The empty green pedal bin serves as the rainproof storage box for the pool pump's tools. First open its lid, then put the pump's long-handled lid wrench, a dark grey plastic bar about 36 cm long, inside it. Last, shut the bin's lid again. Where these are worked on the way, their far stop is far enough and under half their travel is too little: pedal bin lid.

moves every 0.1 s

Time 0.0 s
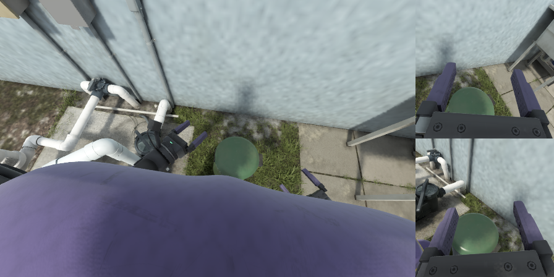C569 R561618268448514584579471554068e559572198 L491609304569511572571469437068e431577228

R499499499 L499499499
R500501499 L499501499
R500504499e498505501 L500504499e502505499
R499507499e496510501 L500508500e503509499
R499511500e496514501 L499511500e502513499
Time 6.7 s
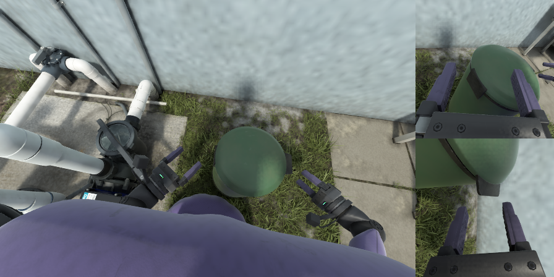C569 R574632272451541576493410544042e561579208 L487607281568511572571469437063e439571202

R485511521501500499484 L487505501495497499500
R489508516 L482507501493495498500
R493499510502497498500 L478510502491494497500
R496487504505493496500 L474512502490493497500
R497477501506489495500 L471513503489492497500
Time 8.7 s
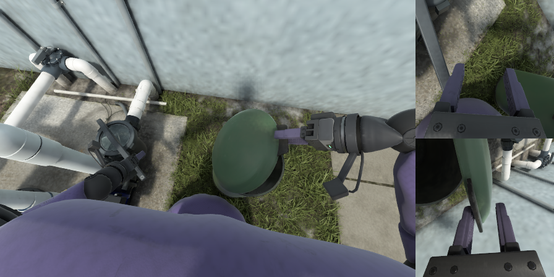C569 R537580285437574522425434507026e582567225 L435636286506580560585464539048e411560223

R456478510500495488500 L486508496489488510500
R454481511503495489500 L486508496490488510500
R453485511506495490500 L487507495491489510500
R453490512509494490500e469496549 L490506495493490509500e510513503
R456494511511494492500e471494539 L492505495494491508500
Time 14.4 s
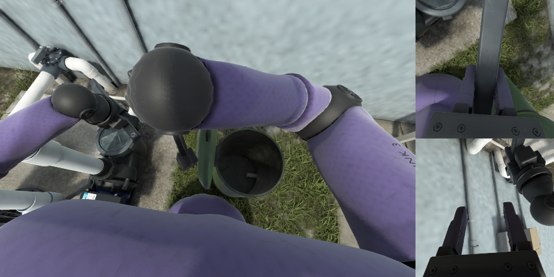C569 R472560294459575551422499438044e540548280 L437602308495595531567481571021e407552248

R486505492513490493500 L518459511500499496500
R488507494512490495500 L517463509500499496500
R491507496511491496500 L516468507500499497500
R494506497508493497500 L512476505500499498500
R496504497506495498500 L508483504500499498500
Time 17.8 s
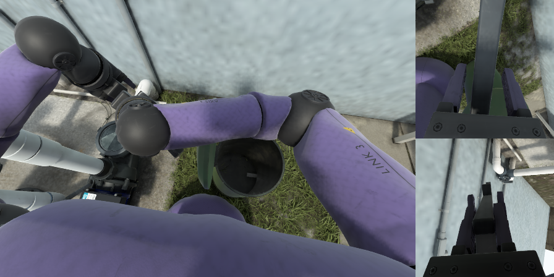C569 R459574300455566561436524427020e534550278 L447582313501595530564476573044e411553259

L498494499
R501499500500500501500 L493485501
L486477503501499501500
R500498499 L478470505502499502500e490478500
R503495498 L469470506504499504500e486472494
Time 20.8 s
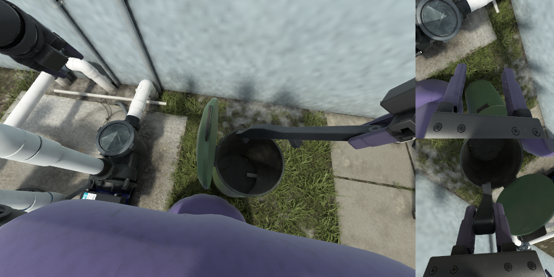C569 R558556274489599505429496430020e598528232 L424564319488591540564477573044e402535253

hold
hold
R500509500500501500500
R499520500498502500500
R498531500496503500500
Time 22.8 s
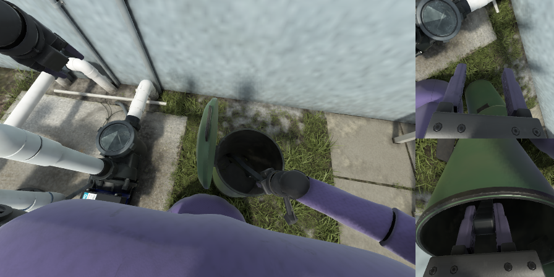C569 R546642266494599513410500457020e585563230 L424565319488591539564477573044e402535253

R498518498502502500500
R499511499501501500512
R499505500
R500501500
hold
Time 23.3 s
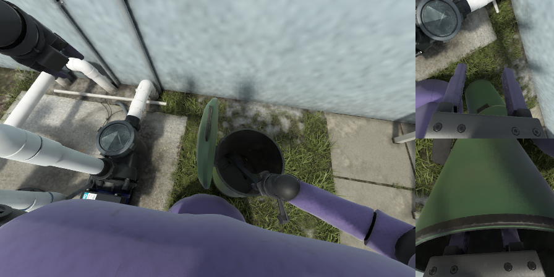C569 R546648266494599514409500458032e582566230 L424565319488591540564477573044e402535253

hold
L499499498
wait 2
R500488499
R500476498
R499464499500501501500e514483501
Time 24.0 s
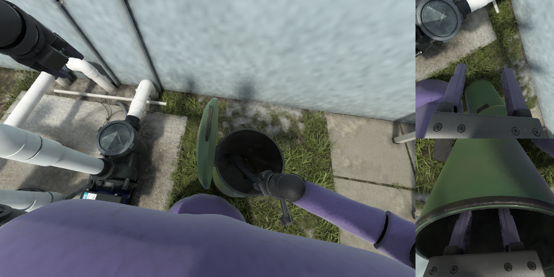C569 R545641265493599514409500458032e585564230 L424565319488591540564477573044e402535254

R496456502499502502500e515480504
R488453508498504505500
R481454514498507508500
R478455517497508509500
R476456518496508509509
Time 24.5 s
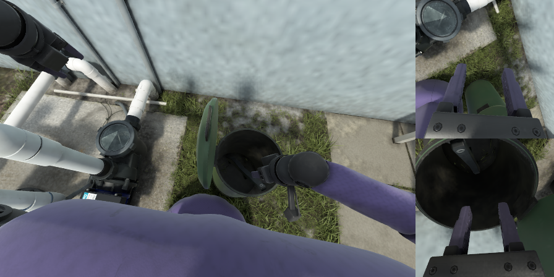C569 R537616272483598511406488469032e589556234 L424565319488591540564477573044e402535253

R475456518496508509500
R475456517497508508500
R475455516497508508500
R474455515497507507500
R474454514497507506500
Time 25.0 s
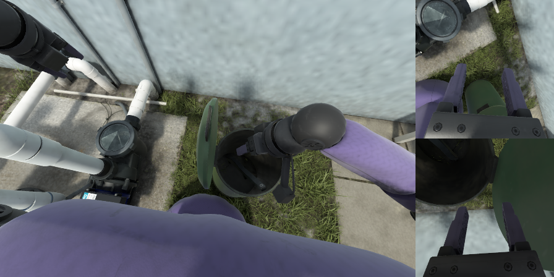C569 R523591281472596509405473484041e585557247 L424565319488591540564477573044e402535253

R474454512496507506500e483493537
R474454511496507505500
R473455510496508504500
R473457509496508504500
R475461508496506503500e478476531
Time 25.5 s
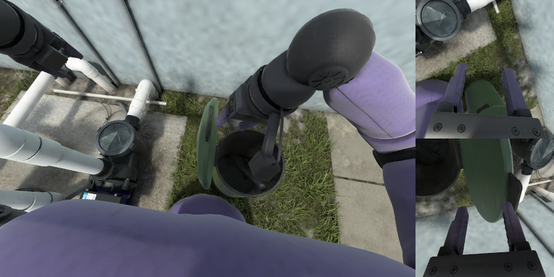C569 R509567287466594506406466500041e573551266 L424564319488591540564477573044e402535253

R481470506497505502500e485476522
R488480503498504502500
R494490501
hold
hold
hold
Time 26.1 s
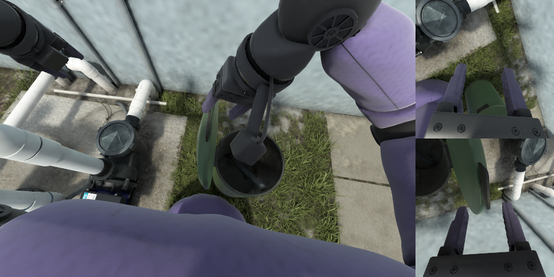C569 R504561288464593505407464505041e568544273 L425565319488591539564477573044e402535253

R497503499496501498500e496496504
R493509500492502496500e493493507
R489517500491502495500e487499507
R489522499491501495484
R491521498
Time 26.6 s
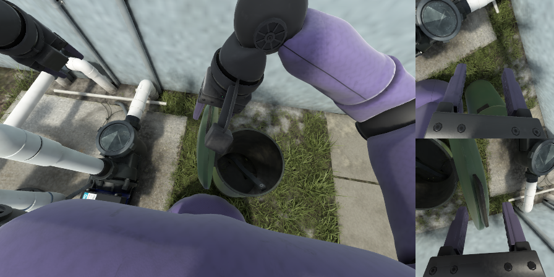C569 R499569288472596492404473512039e563544276 L425565319488591539564477573044e402535253

R496516498499501500500
R509507497500501504500
R523500496499500509500
R537499494498500513500
R546502492498501515500
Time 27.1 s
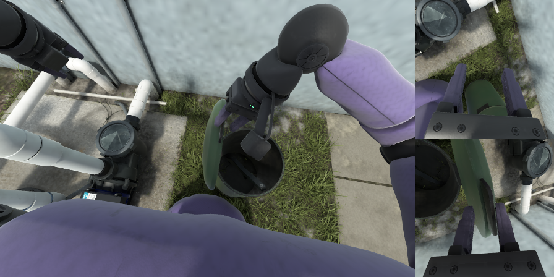C569 R510572287458590490410459514026e573548267 L425565319488591540564476573044e402535253

R549506492499501516500
R550510492499500516500
R549515493500500516500
R547520493501501515500
R546524493503502514500
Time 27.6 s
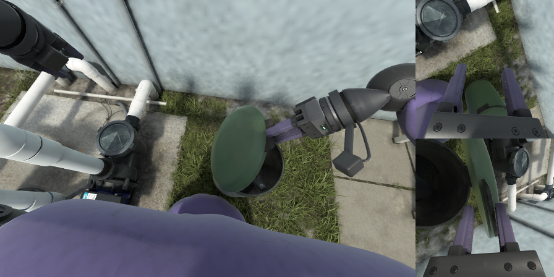C569 R537580283432573491427434515025e593547239 L424565319488591540564476573044e402535253

R544528493504503513500
R541532493505505513500
R538535494507507512500
R534539494507510511500
R530541494507513510500e494517494
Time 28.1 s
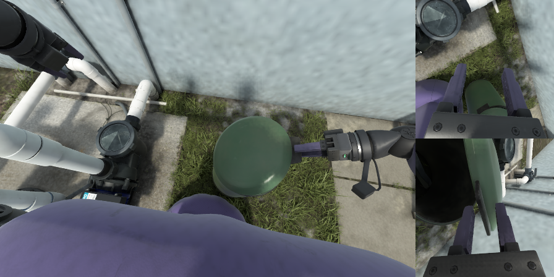C569 R558599281417555508447417514025e595547226 L424565319488591540564476573044e402535253

R524541495506515509500
R520540497505516508500
R515537497504517507500
R511535497502518506500
R508533498500518505500
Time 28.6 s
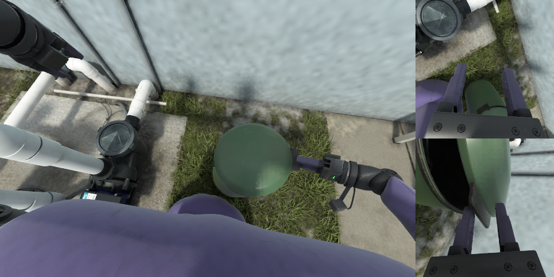C569 R567619279417541539465409522025e587560224 L424564319488591540564476573044e401535253

R505530498499518505500e478527502
R503524498499515504500e479523502
R501518498498512504500
R499512499498509503500
R499508500499506501500
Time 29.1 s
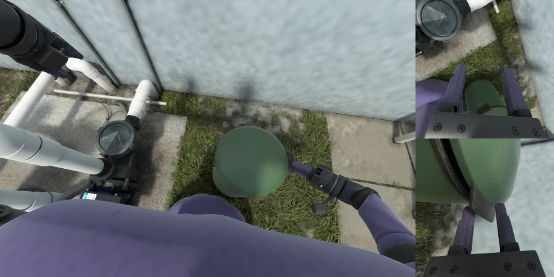C569 R569630279426537556477408531026e579570225 L424564319488591540564477573044e401535253

R499505499499504501500
R499503499499503501500
R499502499499502501500
R499502500500502501500
R500503500500502501500
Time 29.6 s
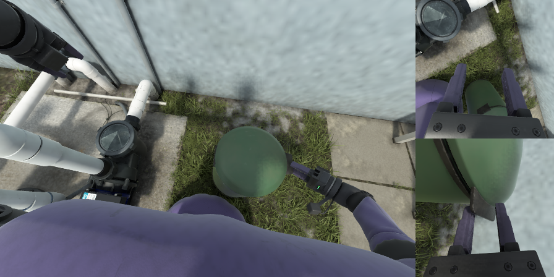C569 R569632279428537559480408533026e577572226 L424564319488591540564477573044e402535253

R500502500499503501500
R499502500
R499502499499502500500
R500502499499503501500
R500502499500503501500
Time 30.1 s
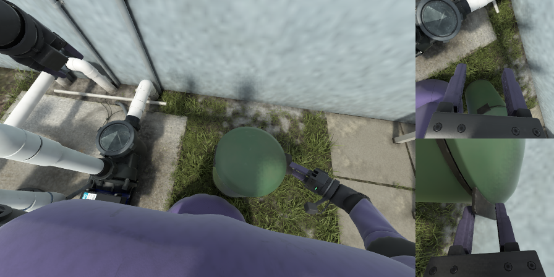C569 R569634279431537562483408535025e575573227 L424564319488591540564477573044e402535254

hold
hold
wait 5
R506495493500500500516 L499500498501500500524
R514490485
R521483478500499501500
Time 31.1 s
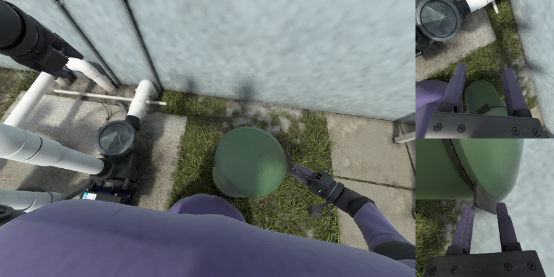C569 R573633276431537563483408535035e577572224 L424565319488591540564476573047e402535253

R525477474500497502532e511490488
R523472474500494503500e512488490
R519469476501493504500e513486494
R514474481501494503500
R509482487500495502500
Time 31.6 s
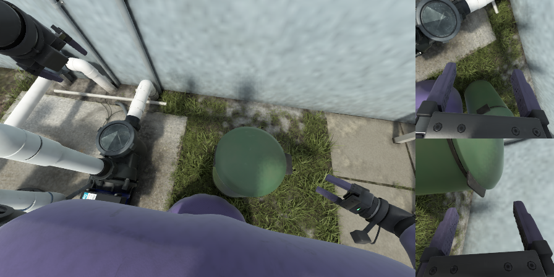C569 R584619263424533556484407534067e584565219 L424565319488591540564476573068e401535253

R504491494
R501497498
hold
hold
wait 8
R499499499
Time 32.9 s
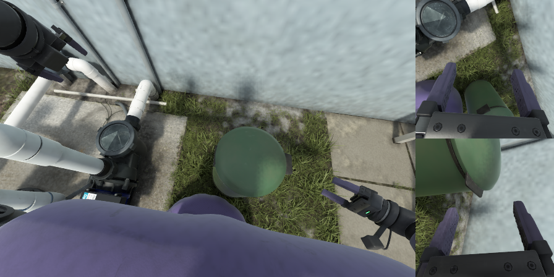C569 R586617262423533554484407534067e584564219 L424565319488591540564476573068e401535253

hold
hold
R499499500
hold
hold
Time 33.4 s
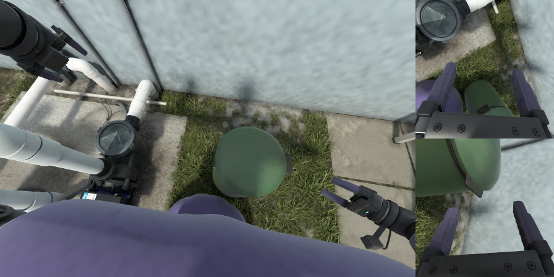C569 R585617262423533554484407534067e584564219 L424565319488591540564476573068e401535253

hold
hold
hold
hold
hold
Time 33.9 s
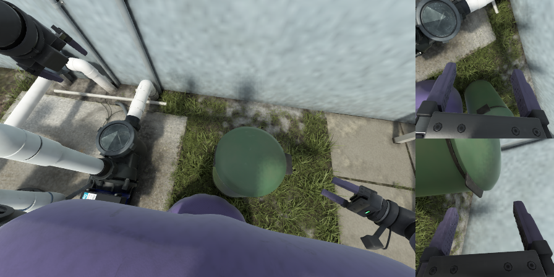C569 R585617262423533554484407534067e584564219 L424565319488591540564476573068e401535253

done
